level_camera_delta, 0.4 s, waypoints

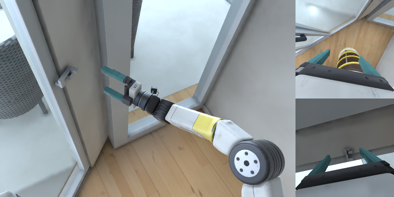R -99 711 581, -86 0 50, 0 100 0, 110. L -200 497 38, 0 100 0, 87 0 49, 110. Camera 1811, 7 81 58, 100 -9 0

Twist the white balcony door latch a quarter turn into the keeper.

done
